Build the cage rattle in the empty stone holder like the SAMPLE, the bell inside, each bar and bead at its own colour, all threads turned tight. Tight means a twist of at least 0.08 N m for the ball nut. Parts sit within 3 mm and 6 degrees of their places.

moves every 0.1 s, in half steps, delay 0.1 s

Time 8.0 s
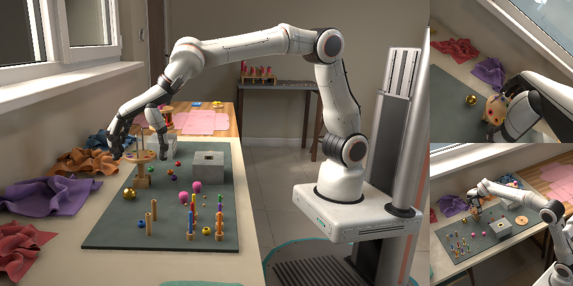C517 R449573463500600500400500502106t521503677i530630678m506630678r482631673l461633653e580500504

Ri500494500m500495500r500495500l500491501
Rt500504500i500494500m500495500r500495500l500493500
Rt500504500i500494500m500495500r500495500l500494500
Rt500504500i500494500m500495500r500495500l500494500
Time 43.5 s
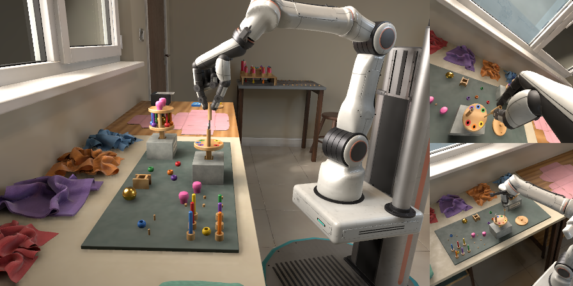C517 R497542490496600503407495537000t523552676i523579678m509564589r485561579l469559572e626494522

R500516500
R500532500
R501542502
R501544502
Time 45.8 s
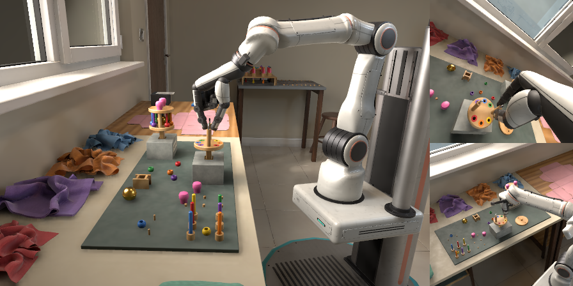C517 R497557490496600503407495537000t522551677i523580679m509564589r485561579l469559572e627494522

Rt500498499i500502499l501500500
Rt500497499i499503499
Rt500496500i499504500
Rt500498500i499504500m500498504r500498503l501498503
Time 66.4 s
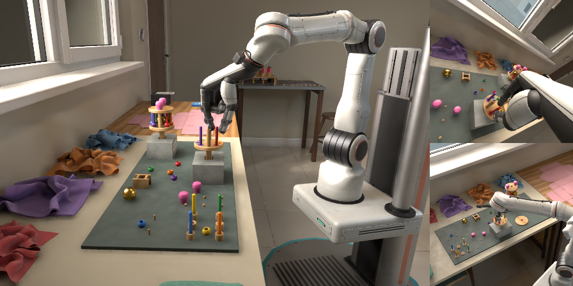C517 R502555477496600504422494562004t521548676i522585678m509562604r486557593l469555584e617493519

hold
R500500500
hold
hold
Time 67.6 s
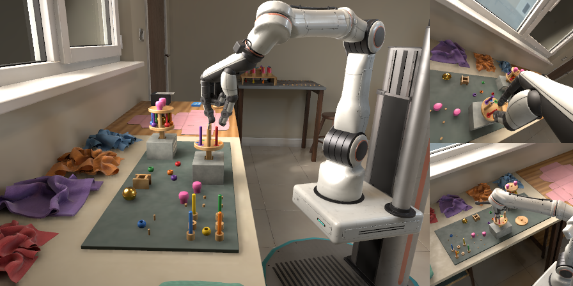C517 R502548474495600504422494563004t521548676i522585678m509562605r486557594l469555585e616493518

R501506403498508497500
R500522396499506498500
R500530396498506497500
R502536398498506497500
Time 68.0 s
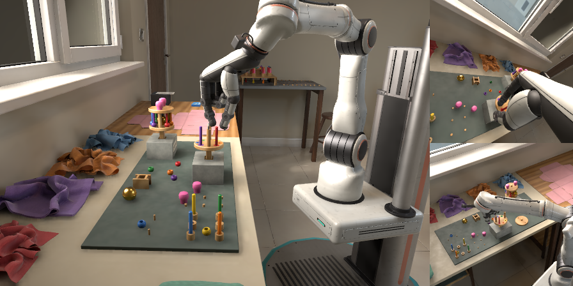C517 R502548455497600504425495567004t521548676i522585678m509562605r486557594l469555585e605493508

R502542402496506498500
R502546405496506498500
R502550412496506498500
R501558422496506498500
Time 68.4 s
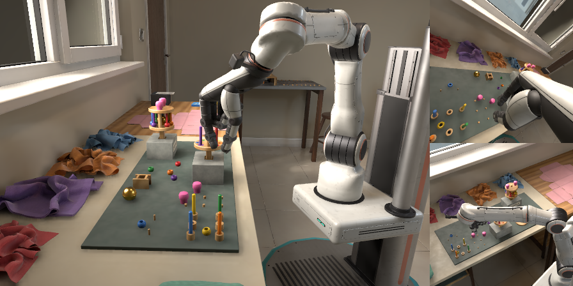C517 R503557433499600503429497570004t521548676i522585678m509562605r486557594l469555585e595497493

R501562437496506498500
R501554466
R501544487
R500524500
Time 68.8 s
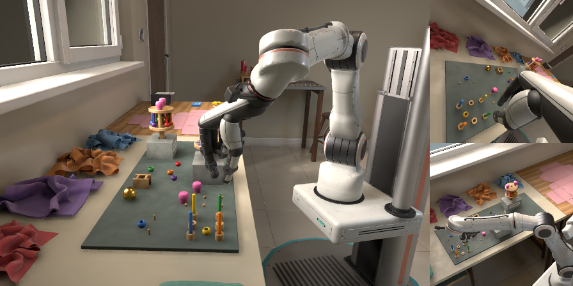C517 R503569419500600502432499573004t521548676i522585678m509562605r486557594l469555585e589503482

hold
hold
R502498503
hold
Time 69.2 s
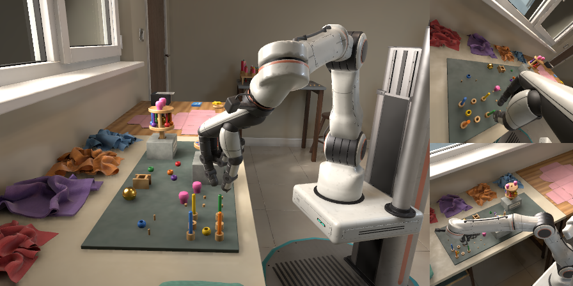C517 R503572419500600501432499573004t521548676i522585678m509562605r486557594l469555585e589503482

R502508503
R502524503498502501500
R499536503
R499536503
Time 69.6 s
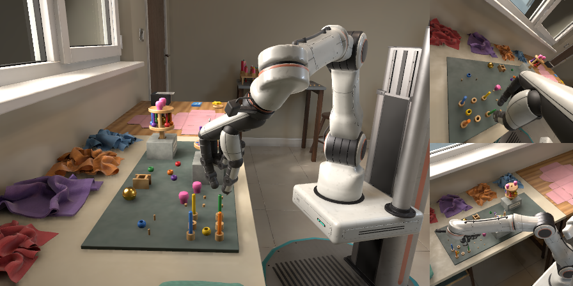C517 R503575419500600501432500573004t521548676i522585678m509562605r486557594l469555585e589502482

R502526503
R501510502
hold
hold
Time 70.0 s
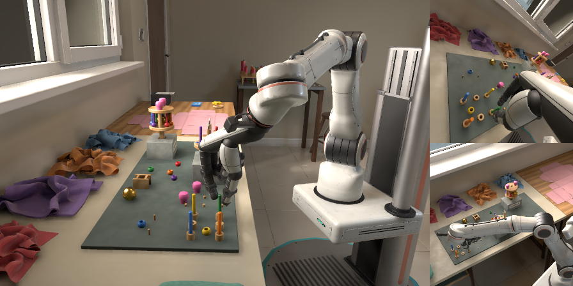C517 R503581419500600500432500574004t521548676i522585678m509562605r486557594l469555585e589503482

Rt500504500i501494500
hold
Rt500504500i501493500
Rt500504500i500494500
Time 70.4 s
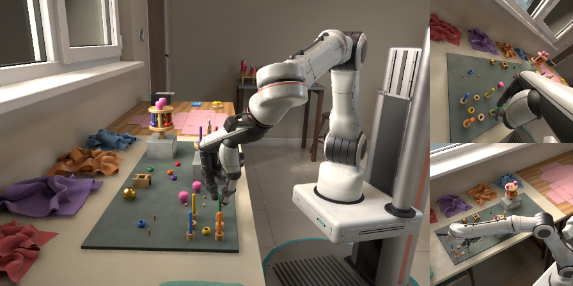C517 R503581419500600500432500574000t521551676i523580679m509562605r486557594l469555585e589503482

Rt500501500i500497500
Rt501503499i501495498m500500499r500500499l501501499
Rt501508497i502491496m500500496r500501496l501501497
Rt501512496i502489495m500499495r500500496l501501496
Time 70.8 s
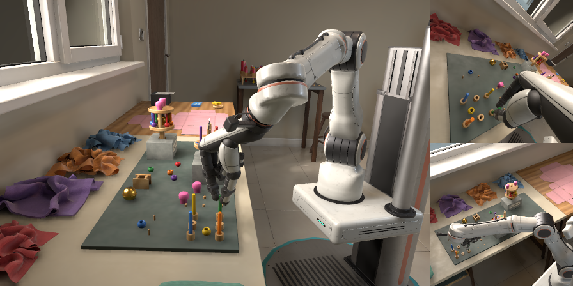C517 R503581419500600500432500574000t521552677i523577679m509562605r486557593l470556584e589503482

Rm500500495r500500496l501501496
Rm500500495r500500496l501501496
Rm500500496r500501496l501501497
Rm500500496r500501496l500501497
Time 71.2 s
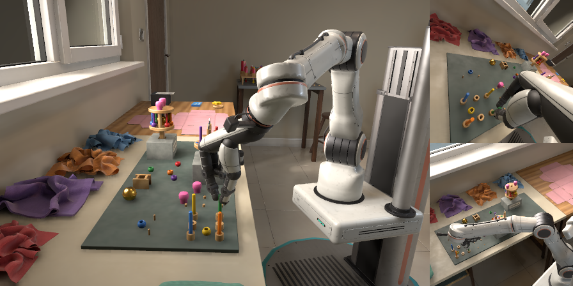C517 R503581419500600500432500574000t521553676i523577678m509562598r486557587l470557578e589503482

Rm500500496r500501496l500501497
R502484503m500500496r500501496l500501497
R502462506m500500496r500501496l500501497
R499440520
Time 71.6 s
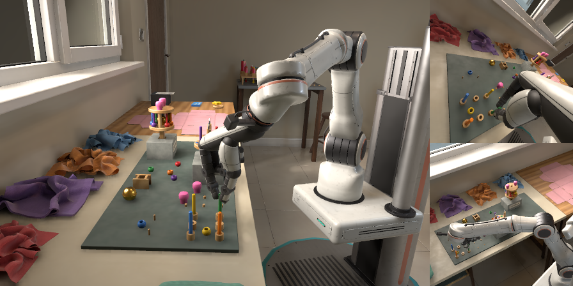C517 R503579419500600500432500574000t521553676i523577678m509562593r486558582l470559574e589503482

R494426542500502500500m500501497r499502498l500501498
R491418562500504500500
R488420575500504500500
R488426583500504500500
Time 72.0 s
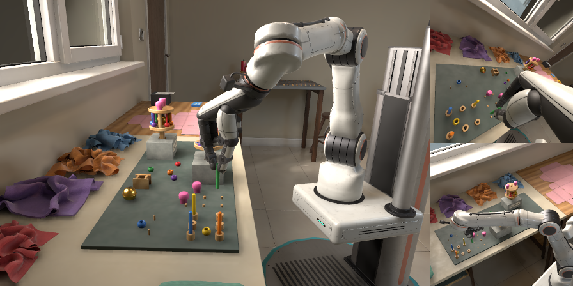C517 R502563429500600500434500575000t521553676i523577678m509563589r486560580l469560572e591500488

R487426588502506499500
R487430588502506499500
R486434591502506499500
R485438592
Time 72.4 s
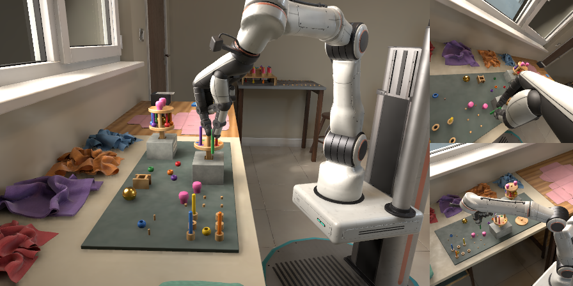C517 R498548447500600500436500577000t521553676i523577678m509563589r486560580l469560572e595496498

R484440595503504501500
R485444597501506502500
R485448599
R483462605502504499500
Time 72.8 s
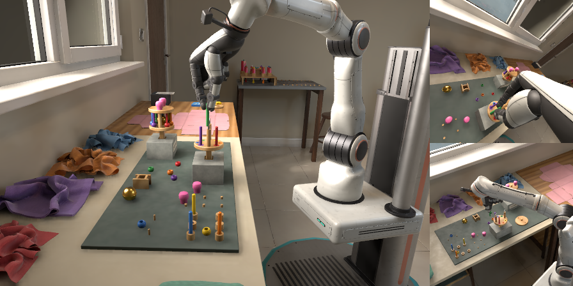C517 R495535468500600499439500579000t521553676i523577678m509563589r486560580l469560572e599494505

R482482606503506501500
R486518584
R493558548503502501500
R498576518503502501500
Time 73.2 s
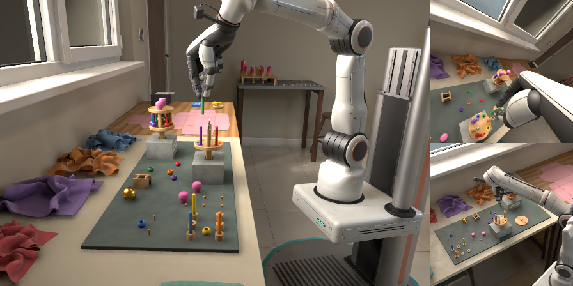C517 R491535487500600499441501581000t521553676i523577678m509563589r486560580l469560572e603493511

R501568504
R502542499
R502518499
hold
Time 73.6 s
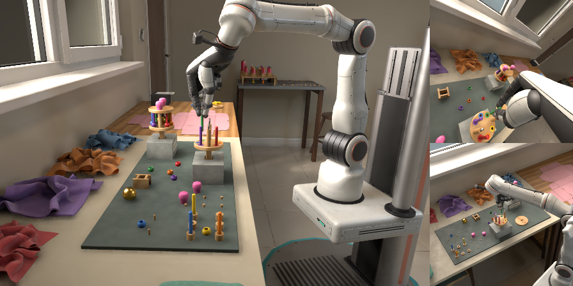C517 R491547488500600500442500581000t521553676i523577678m509563589r486560580l469560572e606493512

hold
R501512502
R498524501
R498528501
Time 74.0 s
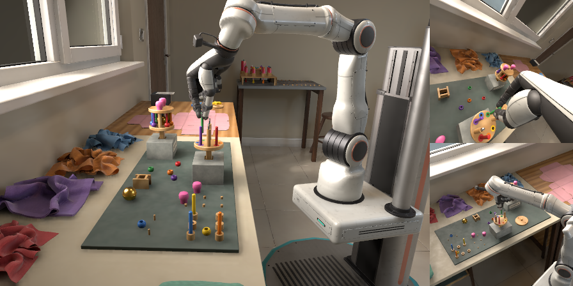C517 R491549488500600501442499581000t521553676i523577678m509563589r486560580l469560572e606493512

R501524502
R503518501
R503514501t502511497i501490497m500501500r500501499
R501506502
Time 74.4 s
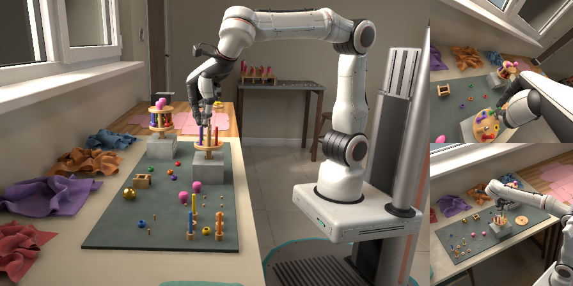C517 R491554488500600501442500581000t521553676i523577678m509563589r486560580l469560572e606493512

hold
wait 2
R501502502
R501506502t502507498i502491497
Rt500502499i500497499
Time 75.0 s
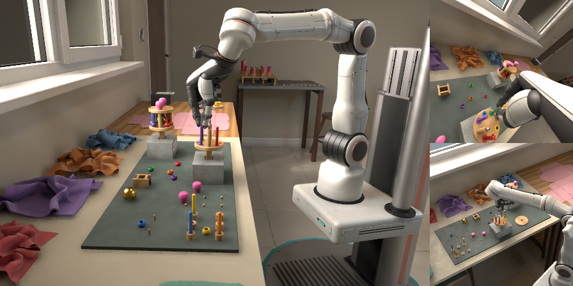C517 R491555488500600501442499581000t521554676i523578678m509564589r486561579l469560572e606493512

Rt500499500i500501500
Rt500499500i500502500
Rt500499500i500502500
Rt500498500i499502500
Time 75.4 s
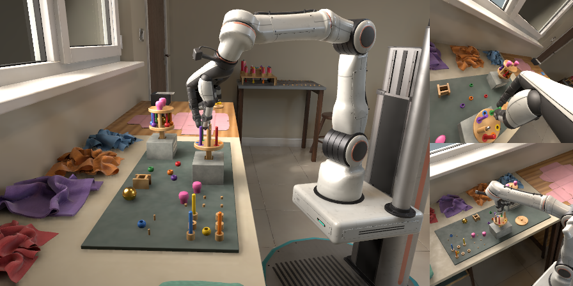C517 R491556488500600501442499581000t521552676i523579679m509564589r486561579l469560572e606493512

Rt500496500i499506500m500499502r500499502l500499502
Rt500496500i499505500m500501505
Rt500498500m500500507r500497509l501497507
Rm500496508r500498506l502496506
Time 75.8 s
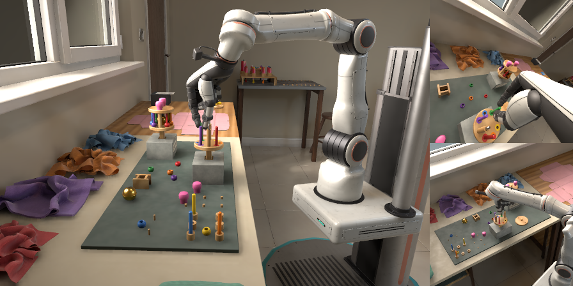C517 R491556488500600501442499581004t521548676i522584678m509564592r486560581l468559573e606493512

Rm499498509l501498507
Rm499500507r500500503l501499505
Rm500500503l500501504
Rm500500502r500500503l500500503
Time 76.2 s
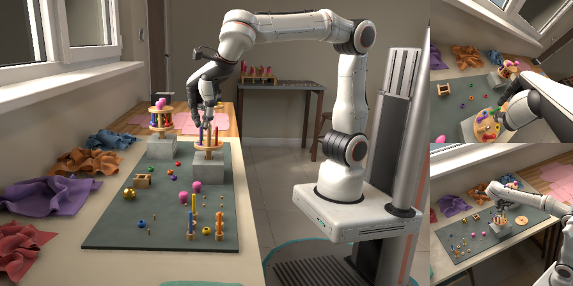C517 R491556488500600501442499581004t521548676i522585678m509562603r486558588l470555582e606493512

Rm500500502r500500503
Rr500500503
Rr500500503l501500500
R500496500
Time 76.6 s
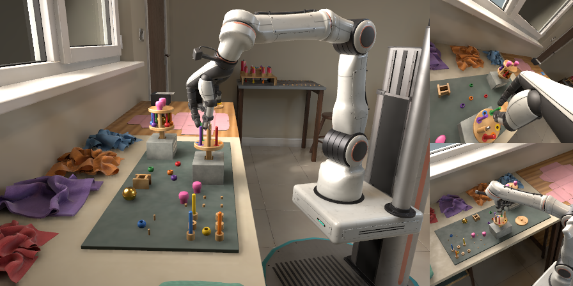C517 R491556488500600501442499581004t521548676i522585678m509562605r486558592l469555585e606493512

R501476502
R502456499500498500500
R501444483500490500500
R499450460500480500500
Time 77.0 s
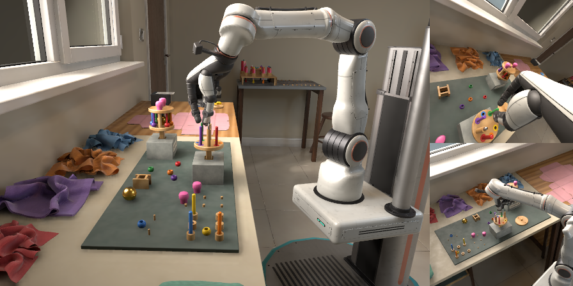C517 R491551488500600501441499581004t521548676i522585678m509562606r486558594l470555585e606493512

R498472429500472500500
R496496404500466500500
R495516395500464500500
R496524397498464501500
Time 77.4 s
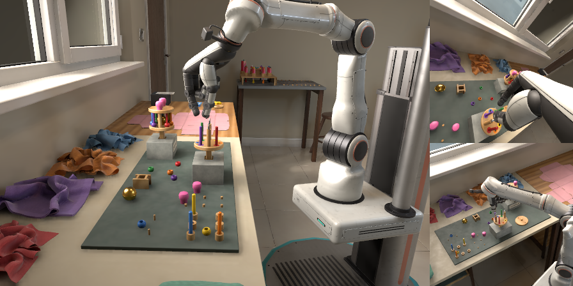C517 R490545474500600501427499568004t521548676i522585678m509562606r486558594l470555585e604493510

R496532397497462499500
R496534400497462499500
R496540400496462501500
R496542404497464502500
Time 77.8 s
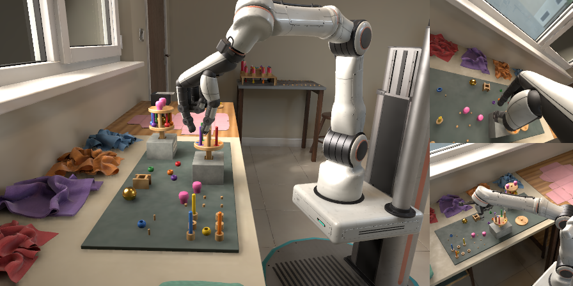C517 R489551451501600502411499546004t521548676i522585678m509562606r486558594l470555585e600494505

R497546406497464502500
R497548406496464501500
R496552414496466501500
R496552428496470501500
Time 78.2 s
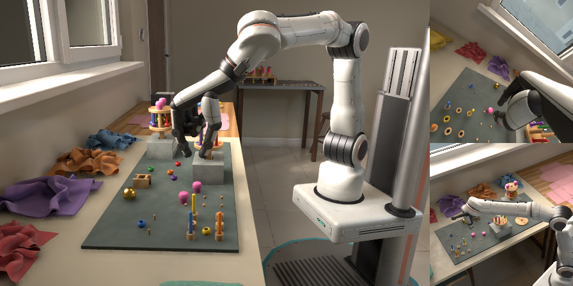C517 R489561431500600502402500520004t521548676i522585678m509562606r486558594l470555585e596496500

R500548457496478501500
R501540483497488502500
R501524497
hold
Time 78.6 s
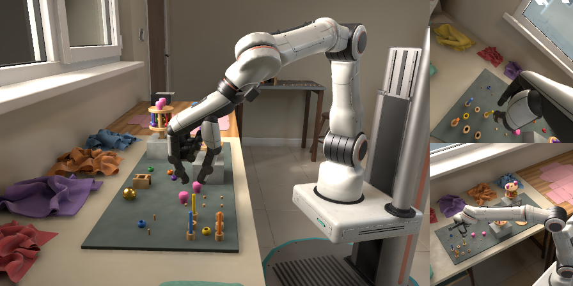C517 R488571420500600502400500504004t521548676i522585678m509562606r486558594l470555585e594497496

hold
hold
hold
hold
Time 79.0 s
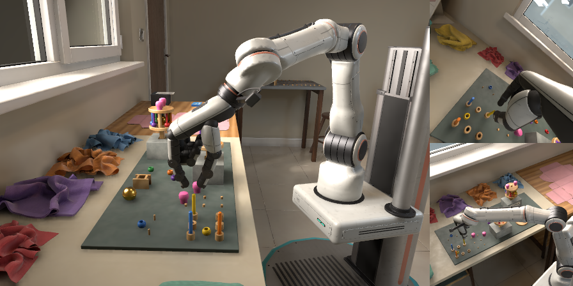C517 R488572420499600501400499504004t521548676i522585678m509562606r486558594l470555585e594497497

R501516502
R502532503
R502540503499500498500
R501532502
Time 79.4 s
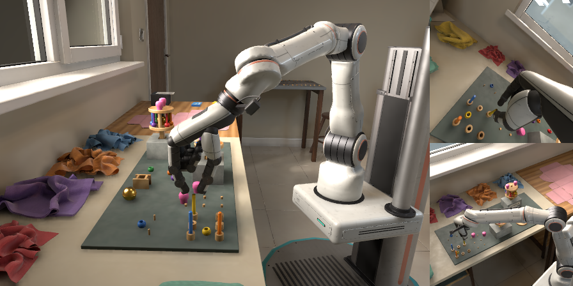C517 R488577420500600501400500504004t521548676i522585678m509562606r486558594l470555585e594497496

R501518502498500501500
hold
hold
Rt500502501i500496500
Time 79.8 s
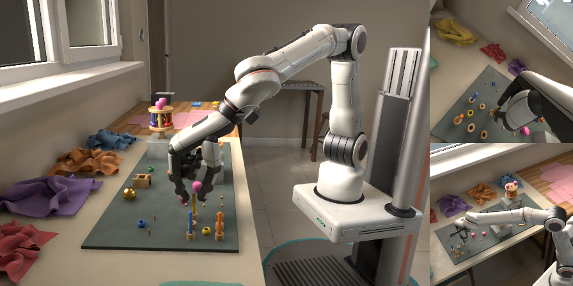C517 R488581420500600500400500504004t521548676i522585678m509562606r486558594l470555585e593497496

Rt500504501i501494500
Rt500505500i501493500
Rt500506500i501493500
Rt500506500i501493500
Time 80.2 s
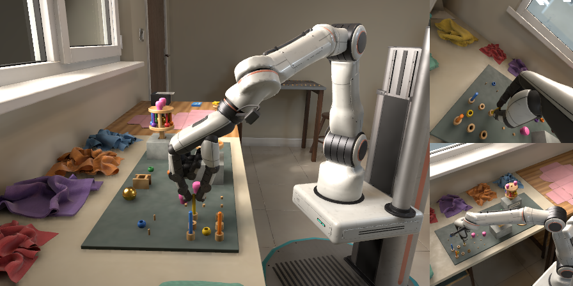C517 R488581420500600500400500504000t521552677i523579679m509562606r486558594l470555585e593497496

Rt500503498i500496498
Rt501507497i501492496m500500497r500500497l500500498
Rt501512495i502489495m500499495r500500496l501500496
Ri502489496r500500496
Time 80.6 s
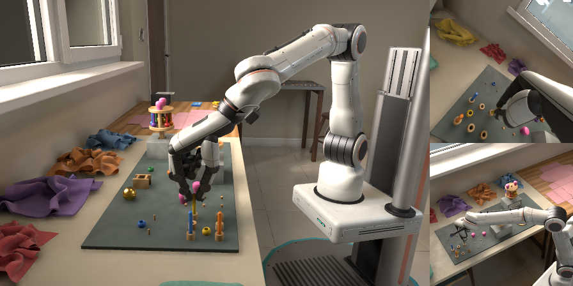C517 R488581420500600500400500504000t521553677i523577678m509562604r486557592l470555583e593497496

Rm500500495r500500496l501501496
Rm500500495r500500496l501501496
Rm500500496r500500496
Rt502510497m500500496r500501496l500501497
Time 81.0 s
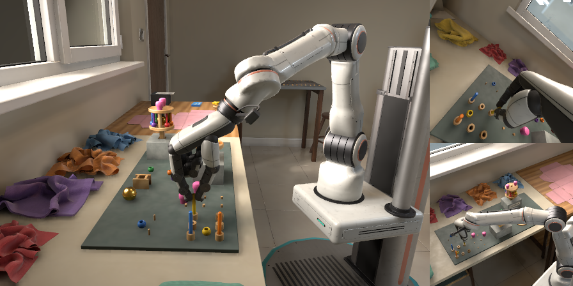C517 R488581420500600500400500504000t521554676i523577678m509561597r486557587l471556578e593497496

Rm500500496r499501496l500501497
Rm500500496r499501496l500501497
Rm500501496r499501497l500501497
hold
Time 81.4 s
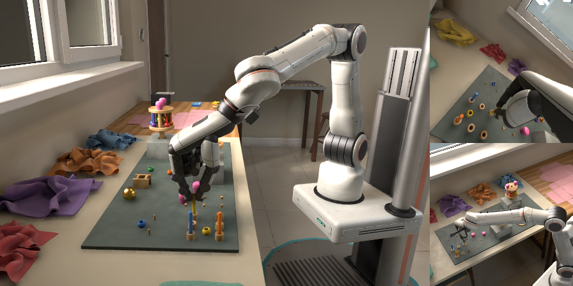C517 R488581420500600500400500504000t521554676i523577678m509562592r486558582l470558574e593497496

Rm500502498r500502498l500501498
hold
hold
R502476503
R502454506500498500500
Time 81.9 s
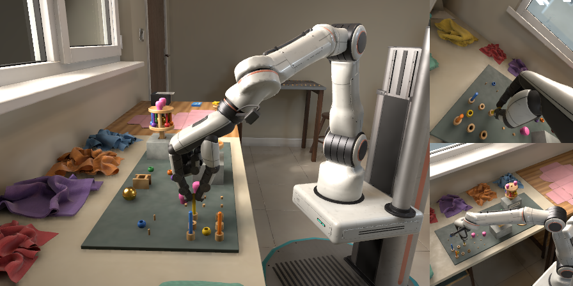C517 R488581420500600500400500504000t521554676i523577678m509564590r486560580l469559572e593497496

R505432518500490500500
R508426533500482500500
R511420553500476500500
R513422566499474498500
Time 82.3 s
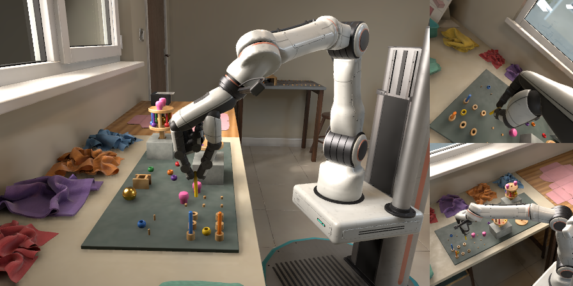C517 R489566424499600500400499495000t521554676i523577678m509564590r486560580l469559572e597495501

R517426573499474498500
R518430577500474500500
R517436580500474500500
R518438584501474497500
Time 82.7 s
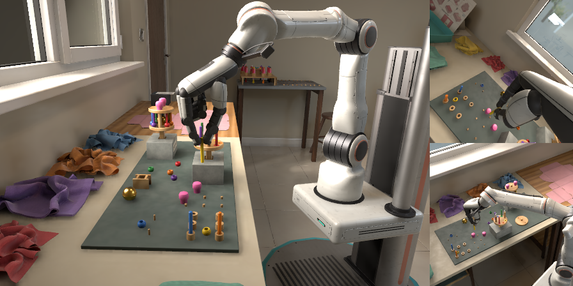C517 R492551440499600500403499475000t521554676i523577678m509564590r486560580l469559572e607493512

R519440586501474497500
R518444584500474500500
R520448588500474500500
R519452590502474499500
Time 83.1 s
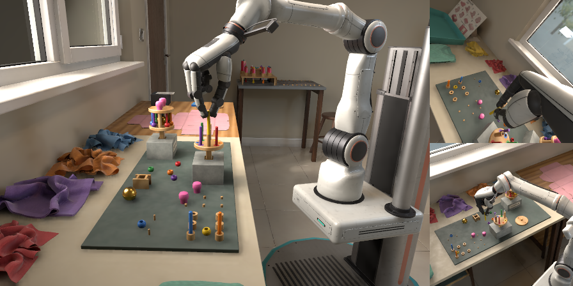C517 R496539458499600500410499457000t521554676i523577678m509564590r486560580l469559572e617493518

R519458593502474499500
R520468595502474499500
R519492593502474499500
R518520584503476498500
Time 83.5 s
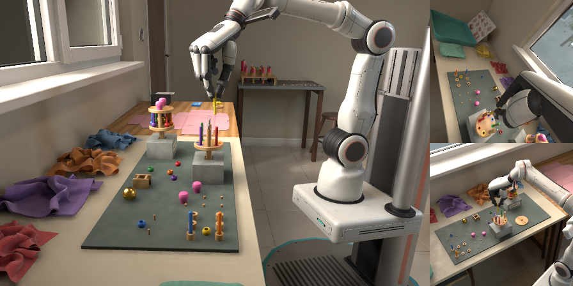C517 R500531479498600499420498440000t521554676i523577678m509564590r486560580l469559572e623493518

R509554554502484496500
R503574522502492496500
R499570503
R502550499
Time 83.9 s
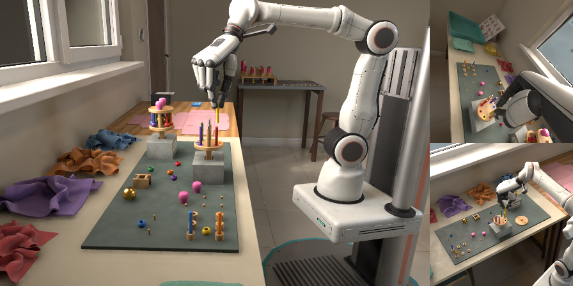C517 R502542488500600500427500432000t521554676i523577678m509564590r486560580l469559572e625494516

R501524502
R501506502500500500500
hold
hold
R500500500
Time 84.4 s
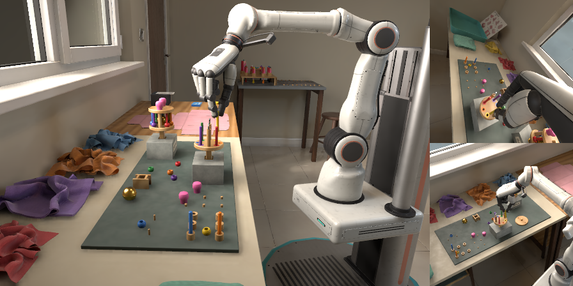C517 R502547488500600501427500432000t521554676i523577678m509564590r486560580l469559572e625494516

hold
R501508502
R501520502498500504500
R501526502496500505500
R501526502498500504500
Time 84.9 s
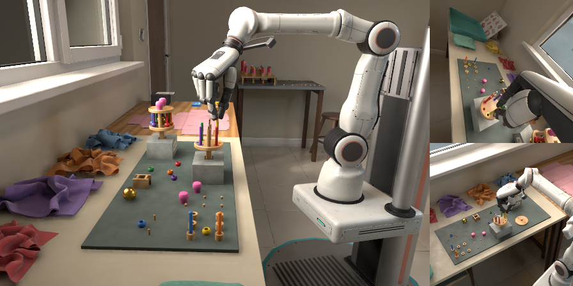C517 R502550488499600500427499432000t521554676i523577678m509564590r486560580l469559572e626494516

R500524500
R500518500
R501512502
R501504502
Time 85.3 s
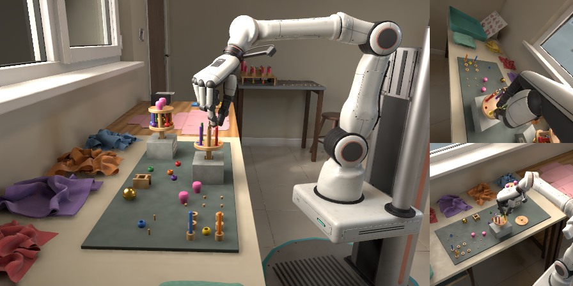C517 R502555488498600499427498432000t521554676i523577678m509564590r486560580l469559572e627494516

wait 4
R500500500
hold
hold
R500500500
hold
hold
R500502500
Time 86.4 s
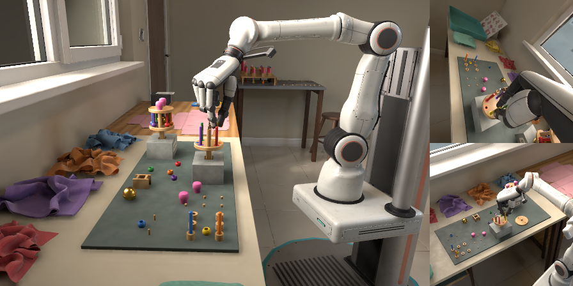C517 R502555488498600499427498432000t521554676i523577678m509564590r486560580l469559572e627494516

R500504500t502508498i501491497r500501500
R501504502t501503499i501497499
Rt500499500i500501500r500499500
Rt500499500i500501500r500499500
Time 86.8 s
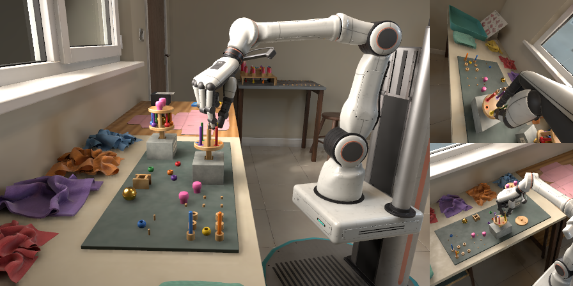C517 R502556488498600499427498432000t522553676i523578678m509564590r486561580l469559572e627494516

Rt500498500i500502500
Rt500498500i500502500
Rt500496500i499506500m500499502r500500502l500499502
Rm500501505r500499503l500499504
